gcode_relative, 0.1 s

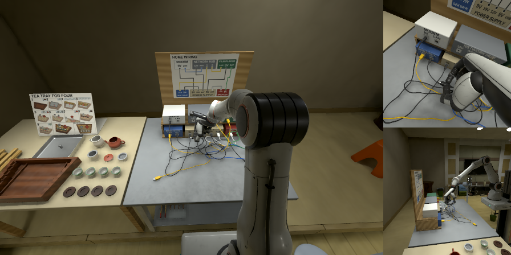R 662 110 126, -21 31 -93, 97 1 -22, 0, tips 25 52 154, 26 81 156, 9 64 90, -14 61 80, -31 59 73. Base. Head -2 42. Camera 26 154 794, 74 -3 -67, -3 -100 0

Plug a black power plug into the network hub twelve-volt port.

G91 G1 X2.6 Y-0.4 Z0.6 A0.2 B-0.4 C-4.3 S0.0
M100 (little) 0.4 0.1 -1.3
